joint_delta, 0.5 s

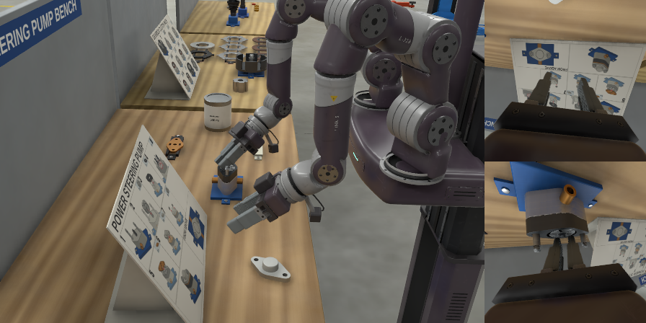R joints 2 28 48 106 -32 -52 -1, 472 -108 88, 66 39 -64, -51 86 0, 14. L joints 25 10 48 124 -33 -51 -2, 414 246 149, 75 -13 -65, 17 99 0, 52. Torso joints 867. Base. Camera 392 1104 729, 2 -89 -46, -100 -3 2

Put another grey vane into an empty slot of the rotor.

R555419483576458520515500 L500499501501500499499500 B500500500
